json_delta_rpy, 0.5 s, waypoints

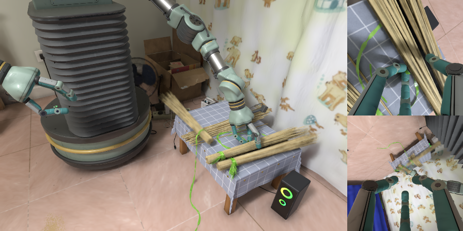R 449 -120 529, 13 76 -64, -40 63 67, 36, tips 0 -26 147, 22 13 147, -22 13 147. L 609 467 258, 40 17 -90, 92 -9 39, 33, tips 0 58 147, 7 -1 145, -8 -4 147. Camera 1063 -102 834, -74 38 -56, 47 88 -2

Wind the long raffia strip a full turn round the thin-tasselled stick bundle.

{"right": {"position": {"x": 0.0, "y": -0.1, "z": 0.1}, "grip": 0.26, "thumb": {"thumb_x": 0.0, "thumb_y": -0.3, "thumb_z": 0.0}, "index": {"index_x": 0.3, "index_y": 0.3, "index_z": 0.1}, "middle": {"middle_x": -0.3, "middle_y": 0.3, "middle_z": 0.1}}, "left": {"position": {"x": 0.2, "y": -0.2, "z": 0.0}, "grip": 0.08, "thumb": {"thumb_x": 0.0, "thumb_y": -32.0, "thumb_z": -2.2}, "index": {"index_x": -4.5, "index_y": -1.4, "index_z": -1.3}, "middle": {"middle_x": 4.2, "middle_y": 1.9, "middle_z": -2.2}}}
